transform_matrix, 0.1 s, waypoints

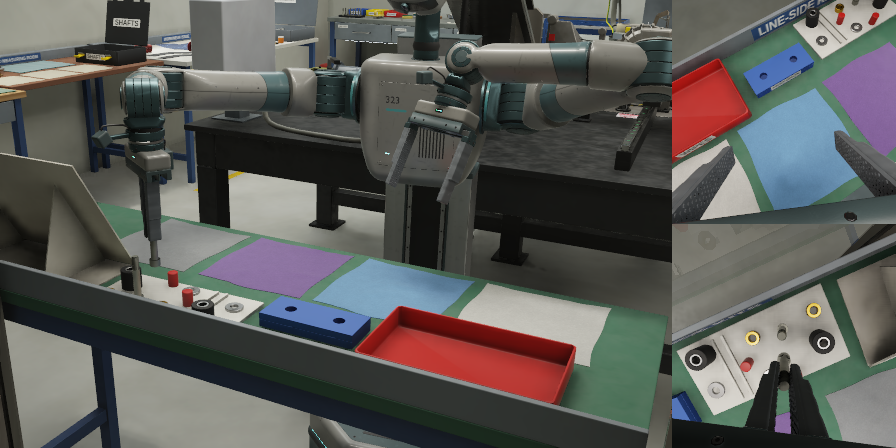R 686 -382 143, 0 0 -100, -64 -77 0, 13. L 482 86 226, 38 -24 -89, -53 -85 0, 128. Base. Camera 1837 370 645, -89 -30 -34, -32 95 1
right matrix: 0.767 -0.641 0.002 0.686 -0.641 -0.767 0.000 -0.382 0.001 -0.001 -1.000 0.143; gripper: 0.013
left matrix: 0.757 -0.529 0.384 0.482 -0.470 -0.849 -0.241 0.086 0.453 0.002 -0.891 0.226; gripper: 0.128
base: 0.000 0.000 0.000

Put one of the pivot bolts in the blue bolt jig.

right matrix: 0.768 -0.641 -0.004 0.686 -0.641 -0.768 0.001 -0.287 -0.004 0.002 -1.000 0.143; gripper: 0.008
left matrix: 0.757 -0.529 0.384 0.483 -0.470 -0.849 -0.241 0.086 0.454 0.002 -0.891 0.226
